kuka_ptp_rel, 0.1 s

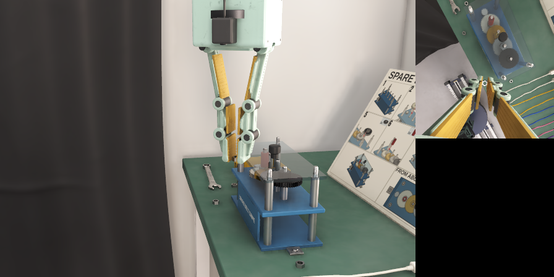R joints 46 36 111 0 33 -10, 528 -516 176, 1 -1 -100, -59 -81 0, 12. Torso joints 202. Base. Camera -143 -348 370, 95 -17 -25, -18 -98 0

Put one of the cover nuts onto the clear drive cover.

PTP_REL {A1 0.04, A2 -0.01, A3 -0.25, A4 -0.18, A5 0.33, A6 -8.52}
GRIP(0.0)
